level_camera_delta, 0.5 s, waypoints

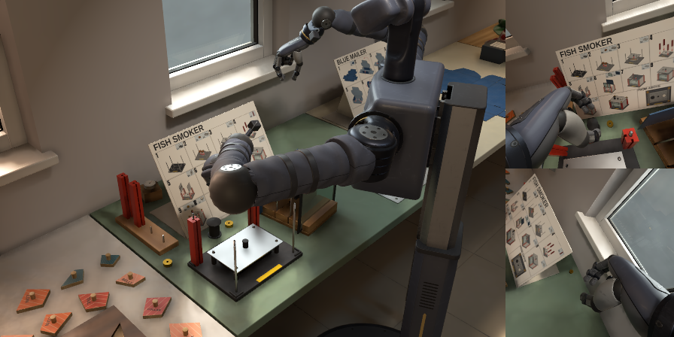R 109 729 1760, 0 100 0, -98 0 18, 22, tips 15 28 125, 24 65 125, 6 66 126, -10 40 66, -22 39 60. L -85 863 1326, 20 94 29, 85 -2 -53, 40, tips 15 -19 124, 24 -75 125, 6 -75 125, -10 -40 66, -21 -39 59. Base. Camera 1062, -1 53 85, 100 1 0

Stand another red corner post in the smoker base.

R500500500500500500500t500500500i500501500m500500500r500500500l500500499 L367487495491431501500t500500500i500499500m500500500r500500500l500500500 B500500500
